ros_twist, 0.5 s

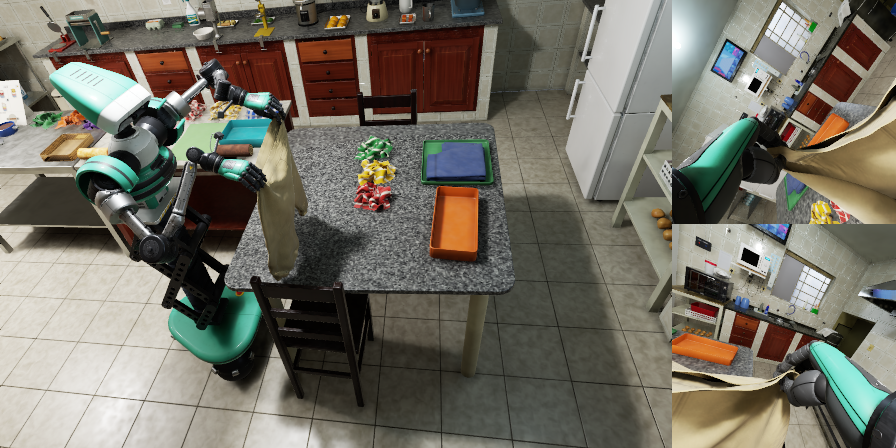R 536 -141 1252, 49 15 -86, 84 -33 43, 0, tips 14 53 119, 26 57 126, 2 57 126, -13 50 122, -28 52 109. L 546 133 1323, 48 19 -85, -86 30 -41, 0, tips 9 -52 119, 20 -53 124, 2 -62 128, -13 -50 122, -28 -52 109. Base. Camera 1069 -1245 2109, -19 71 -68, 98 14 -13

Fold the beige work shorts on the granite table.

right_twist: {linear: {x: 0.007, y: -0.004, z: 0.042}, angular: {x: -0.42, y: -0.01, z: 0.25}}
right_gripper: {position: 0.000}
right_thumb: {thumb_x: 0.000, thumb_y: 0.000, thumb_z: 0.000}
right_index: {index_x: 0.000, index_y: 0.000, index_z: 0.000}
right_middle: {middle_x: 0.000, middle_y: 0.000, middle_z: 0.000}
right_ring: {ring_x: 0.000, ring_y: 0.000, ring_z: 0.000}
right_little: {little_x: 0.000, little_y: 0.000, little_z: 0.000}
left_twist: {linear: {x: -0.005, y: 0.019, z: -0.028}, angular: {x: -0.26, y: -0.07, z: 0.20}}
left_gripper: {position: 0.000}
left_thumb: {thumb_x: 0.000, thumb_y: 0.000, thumb_z: 0.000}
left_index: {index_x: 0.000, index_y: 0.000, index_z: 0.000}
left_middle: {middle_x: 0.000, middle_y: 0.000, middle_z: 0.000}
left_ring: {ring_x: 0.000, ring_y: 0.000, ring_z: 0.000}
left_little: {little_x: 0.000, little_y: 0.000, little_z: 0.000}
cmd_vel: {linear: {x: 0.000, y: 0.000}, angular: {z: 0.000}}
